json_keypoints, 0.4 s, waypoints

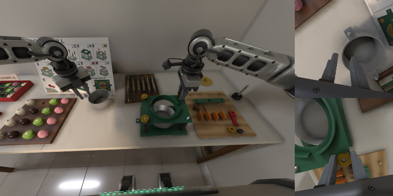R 405 -171 977, 0 0 -100, 100 -7 0, 27. L 451 273 954, 1 0 -100, 67 -74 1, 25. Base. Camera 117 -4 1294, 66 -4 -75, -6 -100 0
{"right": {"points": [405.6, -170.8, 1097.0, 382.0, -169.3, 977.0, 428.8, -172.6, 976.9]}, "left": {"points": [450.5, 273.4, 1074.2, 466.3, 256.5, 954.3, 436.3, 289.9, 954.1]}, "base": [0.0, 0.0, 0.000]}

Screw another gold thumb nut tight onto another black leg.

{"right": {"points": [406.6, -171.9, 1094.8, 381.9, -190.4, 974.9, 430.7, -153.8, 974.7]}, "left": {"points": [451.1, 273.1, 1073.9, 466.7, 256.3, 954.1, 436.7, 289.6, 953.8]}, "base": [-0.1, 0.0, 0.000]}
